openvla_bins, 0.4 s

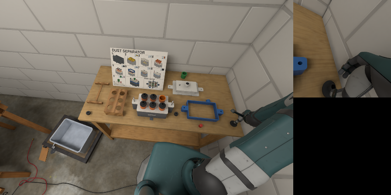R 602 145 795, -1 52 85, 81 -50 31, 41, tips 15 19 124, 21 75 125, 4 75 125. Base. Head 21 58. Camera 826, 0 -53 -85

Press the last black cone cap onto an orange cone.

130 134 137 128 130 128 109 128 128 128 128 128 128 128 128 128 128 128 128 128 128
